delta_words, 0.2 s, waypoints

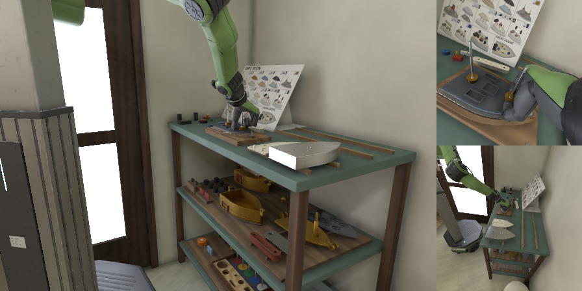R 87 215 1025, -13 96 27, 83 -5 56, 12, tips 18 26 107, 18 64 108, 6 44 74, -10 40 66. Base. Camera 1050, 0 26 97, 100 1 0

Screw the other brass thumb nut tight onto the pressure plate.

R right 1 cw 14 tipleft 1 close 3t500503498i500497498m501500498r500500498 B500500500
